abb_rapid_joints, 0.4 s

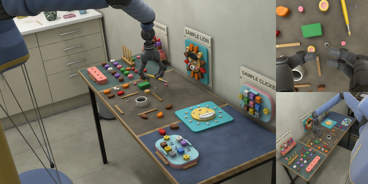R joints 99 65 -126 101 -62 -2 154, 664 -548 878, -1 0 -100, 87 -48 -1, 27, tips 0 -26 159, 15 24 160, -15 24 160. Torso joints 819. Base. Camera -620 -1880 1735, 59 67 -45, 71 -70 -11
MoveAbsJ [98.8,64.7,-126.1,100.9,-62.0,-1.6,153.7], vmax, fine, tool0;
g_MoveTo 27.4;
Set_thumb [0.0,-25.7,158.7];
Set_index [15.2,24.2,160.1];
Set_middle [-15.2,24.2,160.3];
Set_torso [819.3];
Set_base [0.0,0.0,0.0];

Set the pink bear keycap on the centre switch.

MoveAbsJ [94.8,53.9,-120.9,97.2,-62.8,-0.4,144.9], vmax, fine, tool0;
g_MoveTo 27.7;
Set_thumb [0.0,-25.8,158.6];
Set_index [15.2,24.3,160.0];
Set_middle [-15.2,24.5,159.6];
